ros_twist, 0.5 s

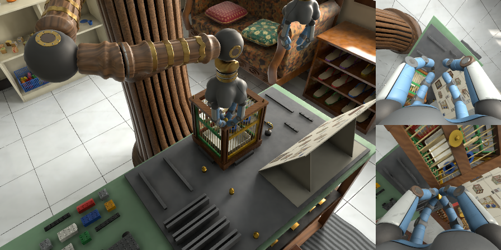R 570 -88 289, 0 1 -100, 97 26 0, 8, tips 0 -12 177, 14 0 177, 0 15 178, -13 0 177. L 459 363 341, 0 0 -100, 9 100 0, 36, tips 0 28 179, 28 0 179, 0 -28 179, -28 1 178. Base. Camera 1054 -528 973, -58 35 -73, 58 81 -7

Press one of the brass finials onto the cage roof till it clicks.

right_twist: {linear: {x: -0.001, y: 0.000, z: -0.031}, angular: {x: 0.00, y: 0.00, z: 0.00}}
right_gripper: {position: 0.000}
right_thumb: {thumb_x: 0.000, thumb_y: 0.002, thumb_z: -0.002}
right_index: {index_x: 0.000, index_y: 0.000, index_z: 0.000}
right_middle: {middle_x: 0.000, middle_y: 0.000, middle_z: 0.002}
right_ring: {ring_x: 0.001, ring_y: -0.003, ring_z: -0.001}
left_twist: {linear: {x: -0.002, y: 0.000, z: 0.001}, angular: {x: 0.00, y: 0.00, z: 0.00}}
left_gripper: {position: 0.036}
left_thumb: {thumb_x: 0.000, thumb_y: 0.000, thumb_z: 0.000}
left_index: {index_x: 0.000, index_y: 0.000, index_z: 0.000}
left_middle: {middle_x: 0.000, middle_y: 0.000, middle_z: 0.000}
left_ring: {ring_x: 0.000, ring_y: 0.000, ring_z: 0.000}
cmd_vel: {linear: {x: 0.000, y: 0.000}, angular: {z: 0.000}}
